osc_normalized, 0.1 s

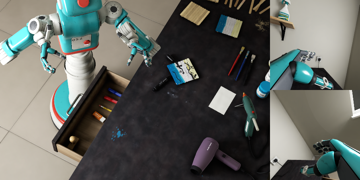R 386 -144 498, 74 65 -20, 66 -75 -3, 50, tips 10 1 82, 14 60 83, 3 61 83, -8 61 80, -19 62 71. L 428 140 445, 87 -43 -23, -49 -78 -39, 63, tips 10 8 81, 14 -69 82, 3 -70 83, -8 -70 80, -19 -69 68. Camera 1265 -223 1768, -47 21 -86, 30 95 6

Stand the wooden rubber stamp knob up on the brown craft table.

[0.026, 0.017, -0.120, -0.146, 0.051, 0.019, -0.43, 0.000, 0.018, 0.004, 0.000, -0.025, 0.003, 0.000, 0.000, 0.000, 0.000, 0.000, 0.000, 0.000, 0.000, 0.000, 0.000, 0.000, 0.000, 0.000, 0.000, 0.000, -1.00, 0.000, 0.000, 0.000, 0.000, 0.000, 0.000, 0.000, 0.000, 0.000, 0.000, 0.000, 0.000, 0.000, 0.000, 0.000]
